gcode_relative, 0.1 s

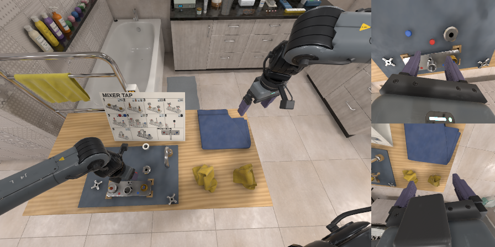R 421 -372 1205, 0 0 -100, 0 -100 0, 94. L 416 183 959, 0 0 -100, -64 -77 0, 60. Base. Camera 221 -23 1638, 46 -17 -87, -35 -94 0

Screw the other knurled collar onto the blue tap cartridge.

T2 G91 G1 X3.5 Y-16.9 Z-7.4 A0.0 B0.0 C10.3 S60.0
